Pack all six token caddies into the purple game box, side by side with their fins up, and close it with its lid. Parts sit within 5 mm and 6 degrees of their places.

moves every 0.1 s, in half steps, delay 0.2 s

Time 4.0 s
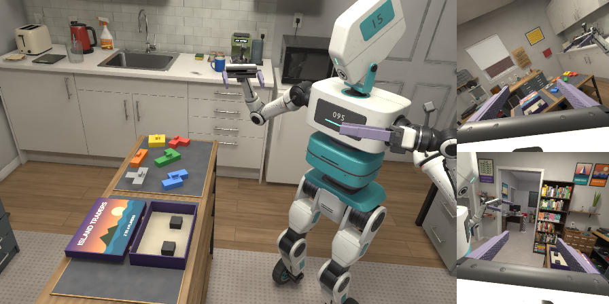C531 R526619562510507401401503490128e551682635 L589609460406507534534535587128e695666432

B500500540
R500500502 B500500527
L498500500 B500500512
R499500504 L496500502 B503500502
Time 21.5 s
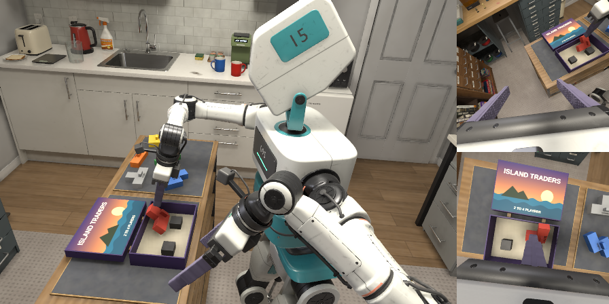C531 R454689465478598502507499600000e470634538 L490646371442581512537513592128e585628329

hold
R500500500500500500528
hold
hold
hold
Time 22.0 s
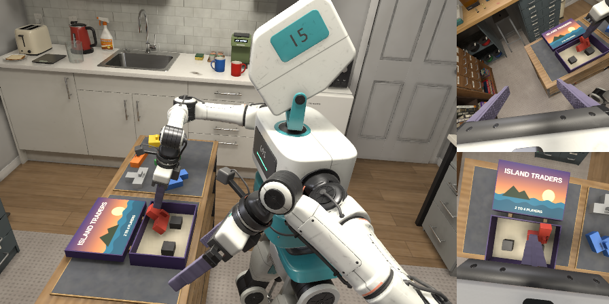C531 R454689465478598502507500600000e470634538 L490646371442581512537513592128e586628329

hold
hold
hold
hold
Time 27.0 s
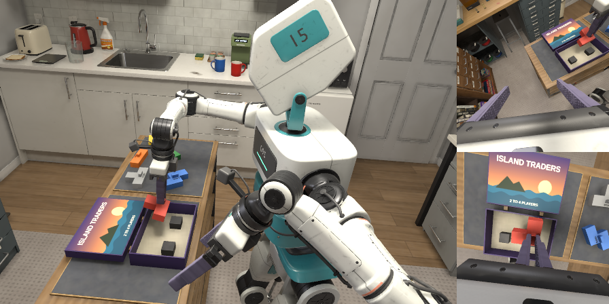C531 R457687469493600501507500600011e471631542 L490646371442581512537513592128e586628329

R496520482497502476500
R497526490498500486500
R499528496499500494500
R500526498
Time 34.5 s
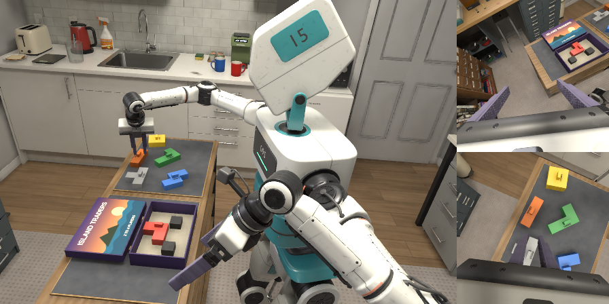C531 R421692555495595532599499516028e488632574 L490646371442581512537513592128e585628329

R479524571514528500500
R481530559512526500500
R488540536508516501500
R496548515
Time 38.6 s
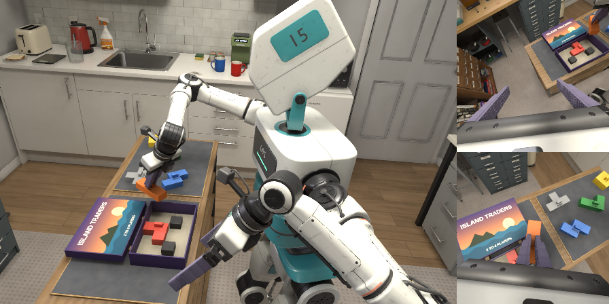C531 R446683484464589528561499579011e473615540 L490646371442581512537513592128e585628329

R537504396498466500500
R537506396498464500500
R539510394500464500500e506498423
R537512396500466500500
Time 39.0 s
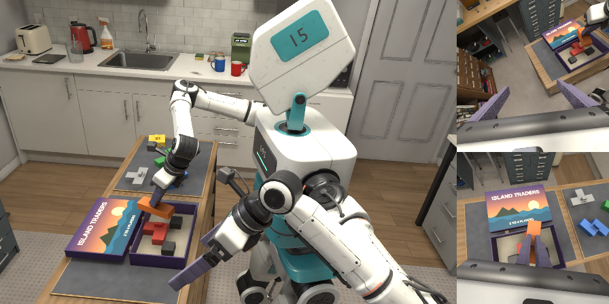C531 R453684464460590519542500591011e471615523 L490646371442581512537513592128e585628329

R532518407498470500500
R527526424498476500500
R517530456498486500500
R506532483498494500500
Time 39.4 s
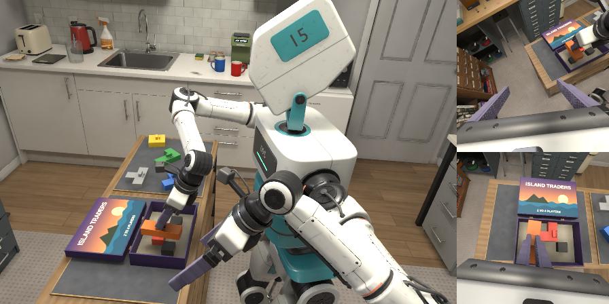C531 R462687438456590507514499599011e473616506 L490646371442581512537513592128e585628329

R500526498
R500516502
R500508502
hold
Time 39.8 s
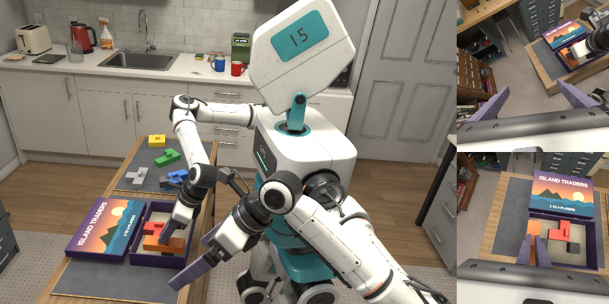C531 R463693432455589503507500600011e473620502 L490646371442581512537513592128e585628329

R500500500
R500500500
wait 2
R500502500
R500504502
R498508502
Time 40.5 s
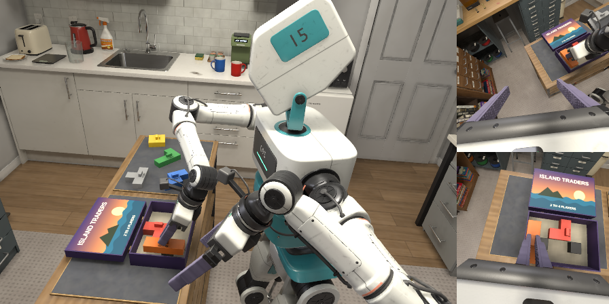C531 R464695433456590503508500600011e473620502 L490646371442581512537513592128e585628329

R498510500
R500510500
R504510498
R504510498
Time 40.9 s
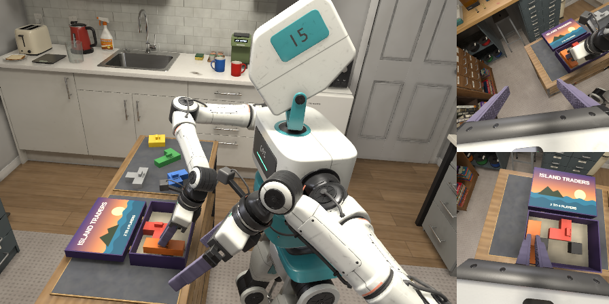C531 R463696433456590503508500600011e473621502 L490646371442581512537513592128e585628329

R504510498
R502510498
R502510498
R500510498
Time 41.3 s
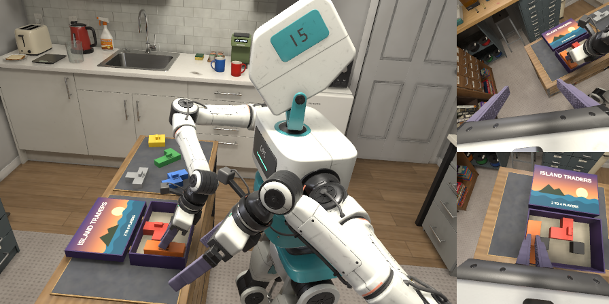C531 R464698432456590503508500600011e473622501 L490646371442581512537513592128e585628329

R500510500
R500510500
R500510500
R500510500
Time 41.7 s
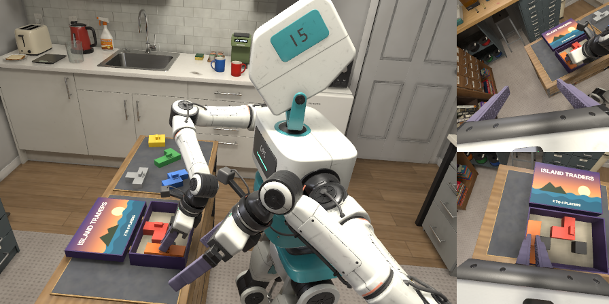C531 R464701432456590503508500600011e473624500 L490646371442581512537513592128e585628329

R500510500
R500510500
R500510500
R500508500
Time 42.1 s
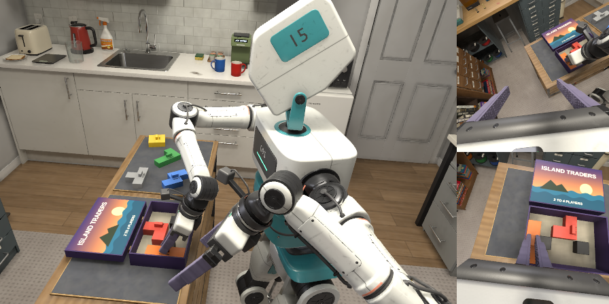C531 R464703432456590503507500600011e473625500 L490646371442581512537513592128e585628329

R500508500
R500510500
R500510500
R500510500
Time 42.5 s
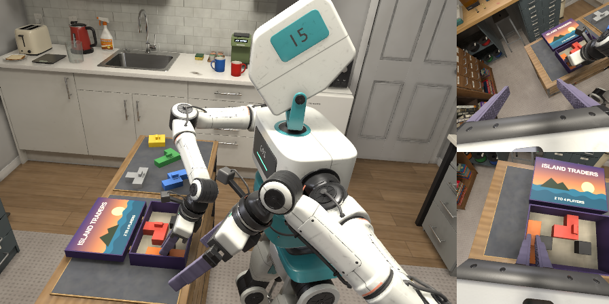C531 R464705432456590503508500600011e473626500 L490646371442581512537513592128e585628329

R500510500
R500508500
hold
hold
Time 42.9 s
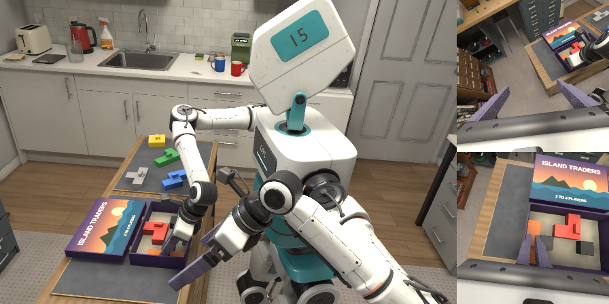C531 R464707432456590503508500600011e473627499 L490646371442581512537513592128e585628329

R500502502500500500510
R500502502500500500504
R500496500
R500482500
R498462502
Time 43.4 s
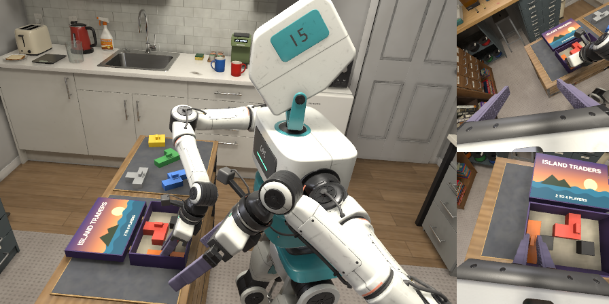C531 R464708432456590503508500600021e473628500 L490646371442581512537513592128e585628329

R496448513500504500500
R486446532500510500500
R477456557500522500500
R467468577502532500500
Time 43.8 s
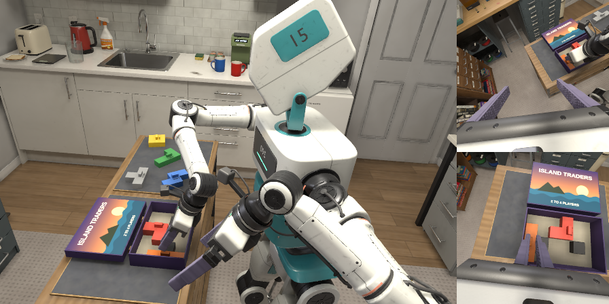C531 R464701433456590504509500600015e473624501 L490646371442581512537513592128e586628329

R466478585502536500500e493482555
R467486587500536500500e495482557
R465488587500536500500e495492559
R465490587500536500500e497498557
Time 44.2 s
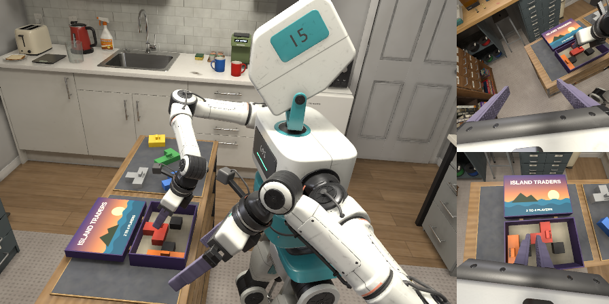C531 R457693451458590514532500595015e471619512 L490646371442581512537513592128e585628329

R467492587502536500500
R467494587502536500500
R465496587500538500500
R465496587500536500500
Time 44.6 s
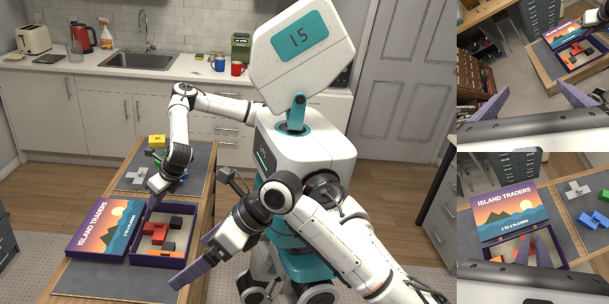C531 R449691470463590525557500582015e471618526 L490646371442581512537513592128e585628329

R467498589502536500500
R469498587502536500500
R468500585500536500500
R467500587500536500500
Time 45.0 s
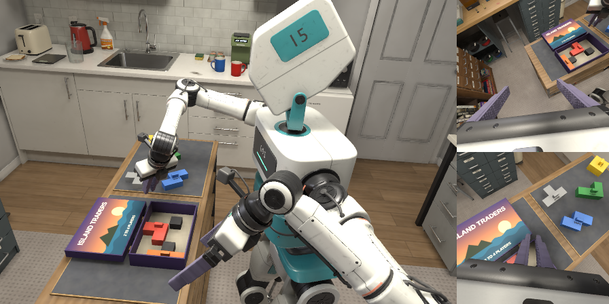C531 R443690487471590533575500566015e472619539 L490646371442581512537513592128e585628329

R467502587500536500500e514500543
R468504585500536500500
R468504583500536500500
R468506585502534500500
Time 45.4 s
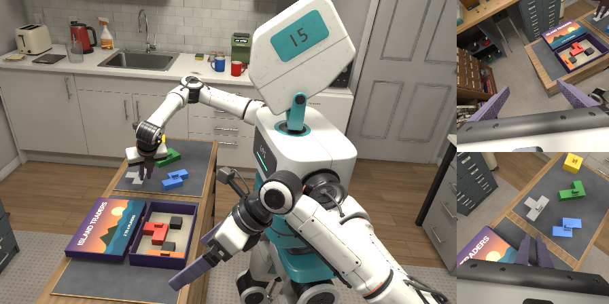C531 R435690509483590540592500540015e475620550 L490646371442581512537513592128e586628329

R468508585502534500500
R470510580500534502500
R471512572500532502500
R475516560500526500500
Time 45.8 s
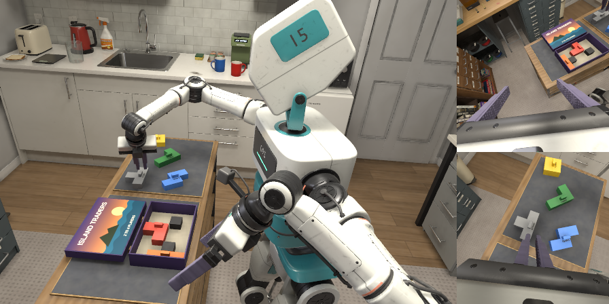C531 R429692525493590543598499517015e477622556 L490646371442581512537513592128e586628329

R485522538500516500500
R491524521502508502500
R495520509
R498514502
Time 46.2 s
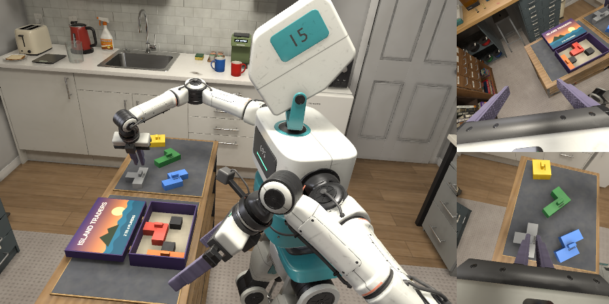C531 R424696538502590543600499497015e478625559 L490646371442581512537513592128e586628329

hold
hold
hold
R502508498498500500513
R502520498
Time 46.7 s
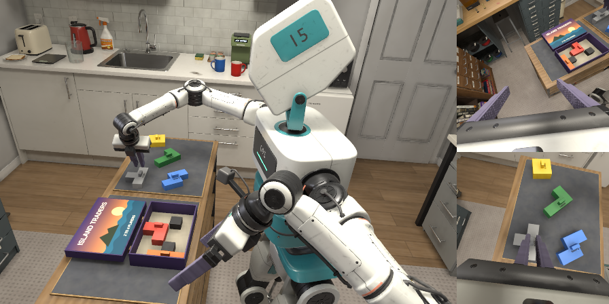C531 R424698539502590544600500497015e478626559 L490646371442581512537513592128e585628329

R500532500
R500538500
R500536500
R500528500
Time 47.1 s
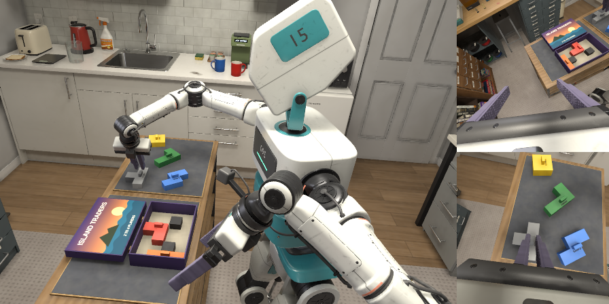C531 R424702539502590543600500497023e478628559 L490646371442581512537513592128e585628329

R500518500
R500510498
hold
R500500500
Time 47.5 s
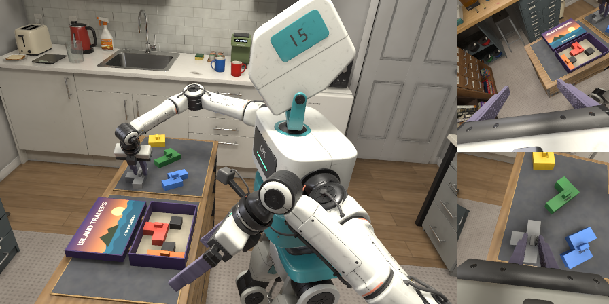C531 R424709539502590543600500496028e478631558 L490646371442581512537513592128e585628329

hold
hold
R500500500500500500472
hold
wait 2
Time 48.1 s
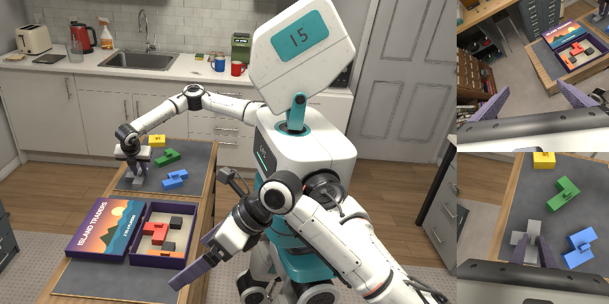C531 R424709539501590543600500497028e477631558 L490646371442581512537513592128e585628329

hold
hold
R500492500
R500476500
R500454498e502476502
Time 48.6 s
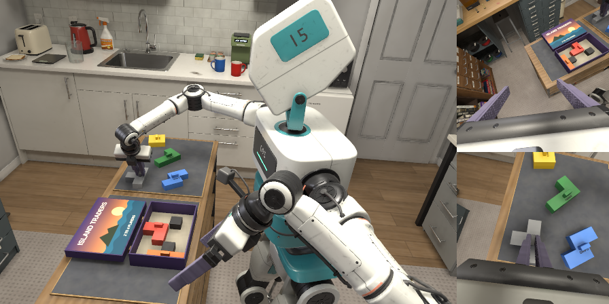C531 R424709539502590543600500497011e477631558 L490646371442581512537513592128e585628329

R501434494e504464501
R502434488502492500500
R505450477502478500500
R504466469500468500500
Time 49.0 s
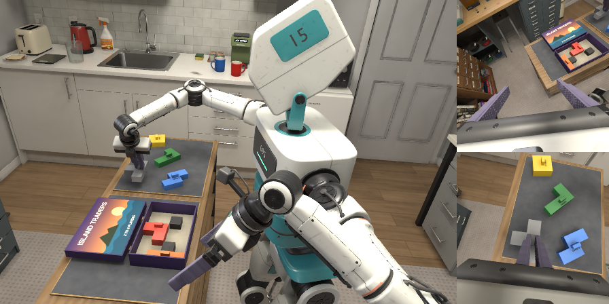C531 R424698538501590543600500497011e478626559 L490646371442581512537513592128e585628329

R504476467500464500500
R504482465500464498500
R503484463500464498500
R505486463500462500500
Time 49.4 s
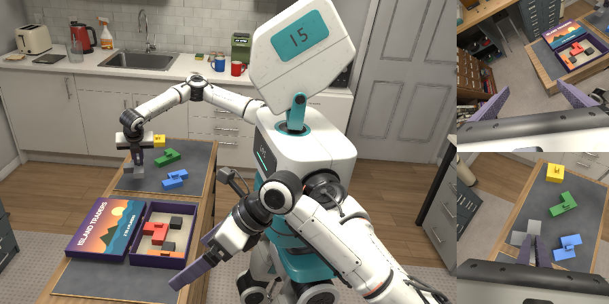C531 R425691531490590543598500522011e479622560 L490646371442581512537513592128e586628329

R505488463500462500500
R505488461498464500500
R505490459498464500500
R507492461500462500500
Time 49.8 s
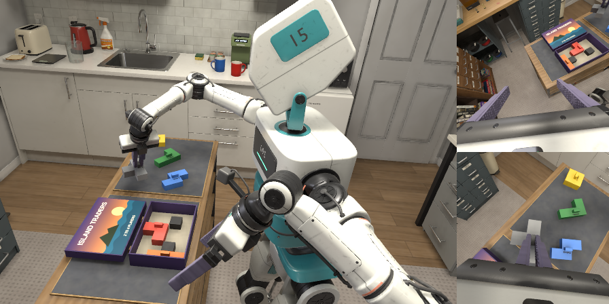C531 R426688523479590538588500548011e480620560 L490646371442581512537513592128e586628329

R507492461500462500500
R507492461500462500500
R507494461500462500500e504490503
R507494459500464500500
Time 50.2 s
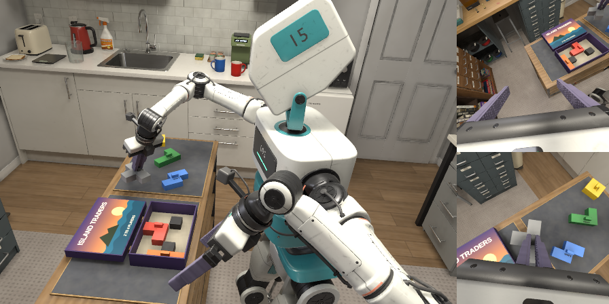C531 R427686514469590531570500571011e480619561 L490646371442581512537513592128e586628329

R507494459500464498500
R507494459500462498500
R509496459498462500500
R509496459498462500500
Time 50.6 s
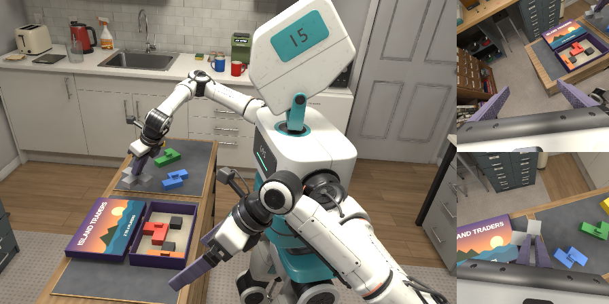C531 R429685505462590521547499588011e481618561 L490646371442581512537513592128e585628329

R509496459500462500500
R509496457500464500500
R509498457500464500500
R511498458500462500500e500498498
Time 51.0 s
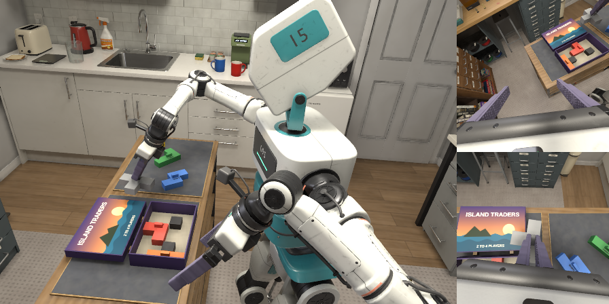C531 R430684496457590509520500598011e481618562 L490646371442581512537513592128e585628329

R511498458498462500500e502496502
R511498458498462500500
R511498458500462500500
R511498456500462500500
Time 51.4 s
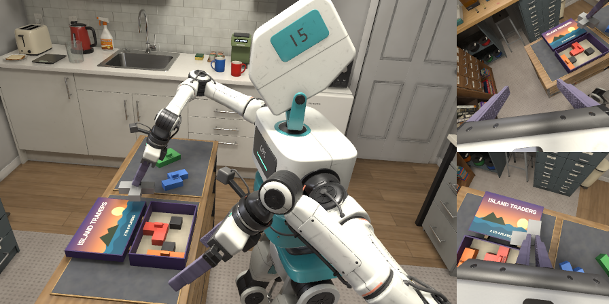C531 R432684487457590496492500600011e481617562 L490646371442581512537513592128e585628329

R511500458500462500500
R513500458500464500500
R513498458498464500500
R513500458498462500500
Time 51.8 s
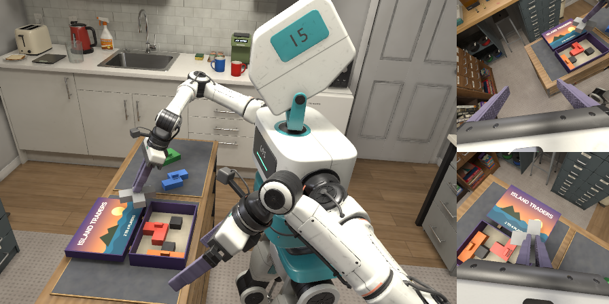C531 R435684477459590484463500593011e481618561 L490646371442581512537513592128e585628329

R513502458500462500500
R513502458500462500500
R513500458500462500500e492502485
R513502460500464500500e492500483
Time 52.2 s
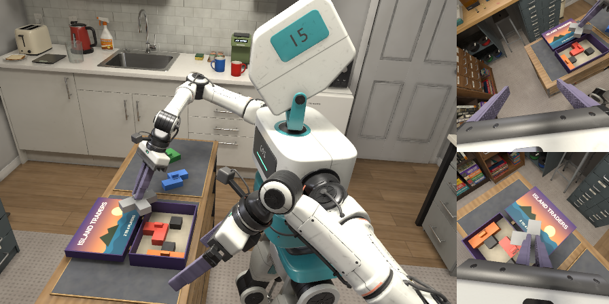C531 R437684469465590475441500581011e479620559 L490646371442581512537513592128e585628329

R513504460500464500500
R513504462498462500500
R515502460498462500500
R515504462500462500500
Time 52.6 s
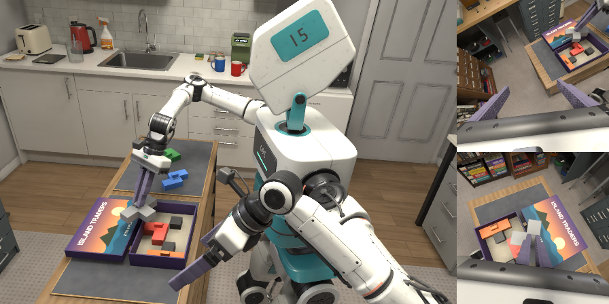C531 R440684459475590465419500559011e477621556 L490646371442581512537513592128e586628329

R515506462500462500500
R513508462500462500500
R513510462500462500500
R514512466500466500500
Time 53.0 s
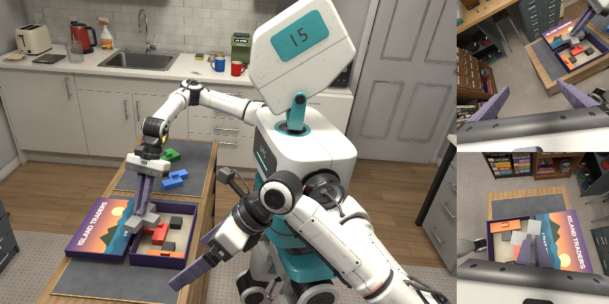C531 R444686451486590459405500533011e475623551 L490646371442581512537513592128e586628329

R512518470500472502500
R507524479498482502500
R503530492498492500500
R500528500
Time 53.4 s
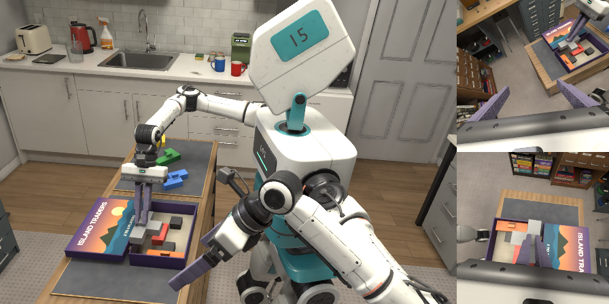C531 R446689443496590457400500509011e472627545 L490646371442581512537513592128e585628329

R500518502
R500510500
hold
R500502500502500500500
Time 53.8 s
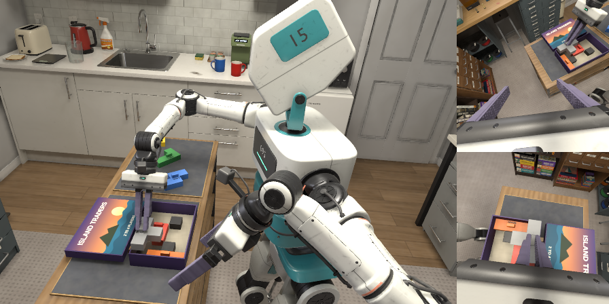C531 R446694443497590456400500508011e472630544 L490646371442581512537513592128e586628329

hold
hold
hold
R500502500
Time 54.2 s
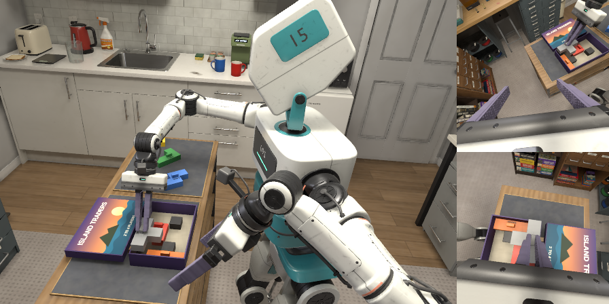C531 R446695443497590457400500507011e472630543 L490646371442581512537513592128e586628329

R500506500
R502510500
R500510500
R498510500
R498510498
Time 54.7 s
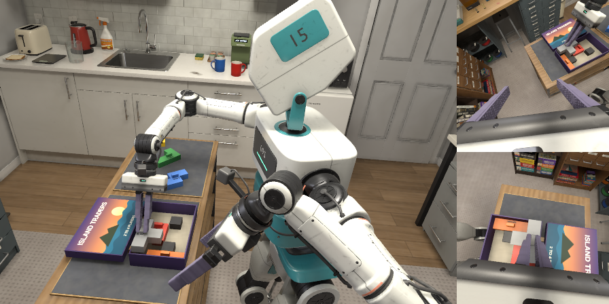C531 R447696443497590457400500508011e472631543 L490646371442581512537513592128e586628329

R498512498
R498512498
R498510500
R500510500
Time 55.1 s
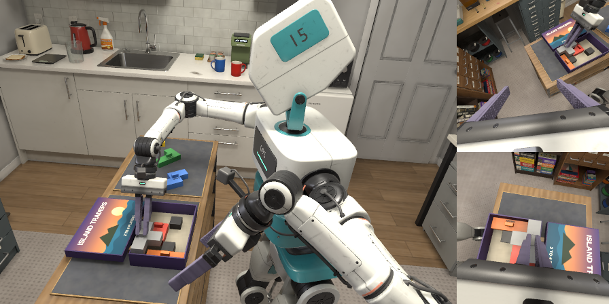C531 R446699443497590457400500508011e472632543 L490646371442581512537513592128e586628329

R500510500
R500510500
R500510500e500498500
R500510500
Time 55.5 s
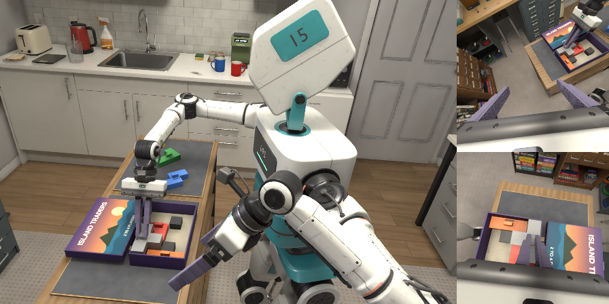C531 R446701443497590457400500508011e472633543 L490646371442581512537513592128e586628329

R500510500
R500512500
R500512500
R500510500
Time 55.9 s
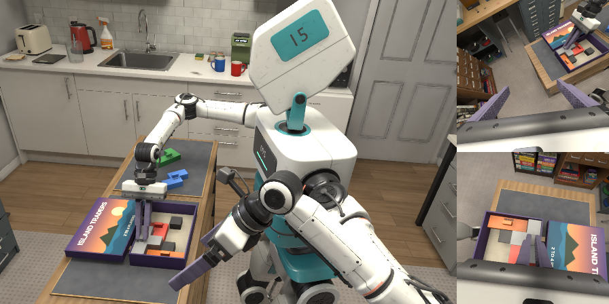C531 R446703443497590457400500508011e471634542 L490646371442581512537513592128e586628329

R500510500
R500510500
R500510500
R500510500
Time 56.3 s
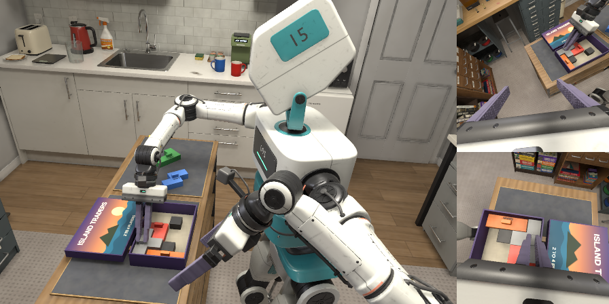C531 R446706443497590457400500508011e471635542 L490646371442581512537513592128e586628329

R500508500
hold
R500502500
hold
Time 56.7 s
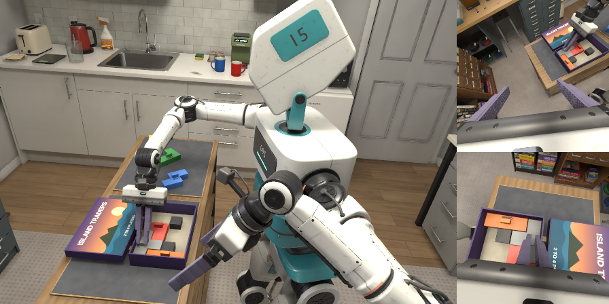C531 R446708442497590457400500508011e471636542 L490646371442581512537513592128e586628329

hold
R500500502500500500510
R500500502500500500503
R500492500
R500478500
R499462506500502500500
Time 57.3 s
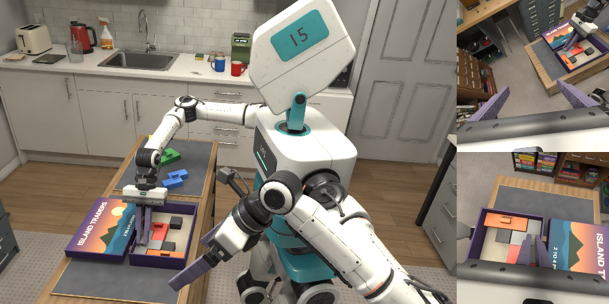C531 R446708443497590457400500508017e472636542 L490646371442581512537513592128e586628329

R498450516500506500500
R494450533500512500500
R491464556500524500500
R487478570500534500500
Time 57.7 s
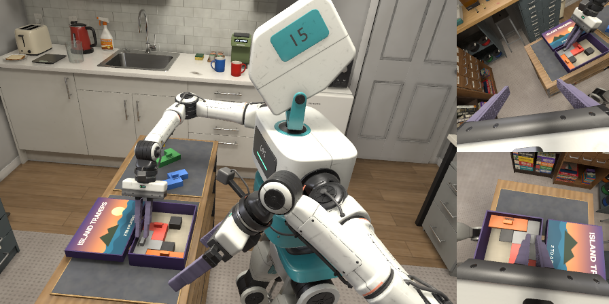C531 R446700444496590457400500510014e472633545 L490646371442581512537513592128e586628329

R487484574500538500500
R487488574500538498500e530482559
R486490576500538498500
R486492576500538500500
